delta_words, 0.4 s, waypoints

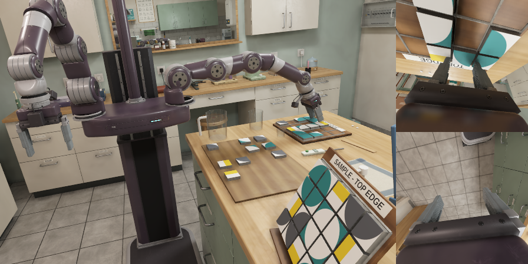R -444 283 722, 0 100 0, 97 0 22, 94. L 544 474 1321, 39 92 9, -24 1 97, 54. Base. Camera 515, -3 35 93, 100 9 0

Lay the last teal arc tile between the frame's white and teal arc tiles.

L left 1 up 13 near 1 tipaway 0 B500500500
